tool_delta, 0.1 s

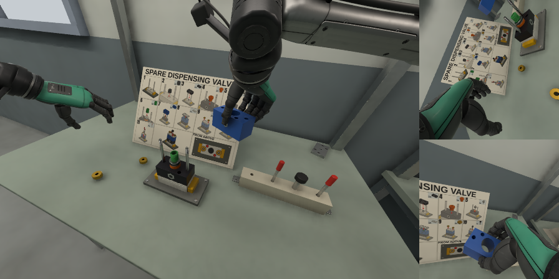R 74 156 322, -19 95 24, 72 -3 69, 44, tips 16 15 124, 20 74 125, 4 74 125, -13 73 122, -28 73 109. L -348 240 388, -11 92 37, -88 8 -46, 70, tips 15 -5 125, 21 -89 126, 4 -89 125, -12 -90 122, -28 -91 109. Base. Head -16 22. Camera 376, 4 59 81, 100 -7 0

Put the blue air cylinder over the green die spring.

R528451496506501482485t500533491i500482496m500491498r500497499l500499500 L500500500500500500501t500500500i500500500m500500500r500500500l500499500 B500500500
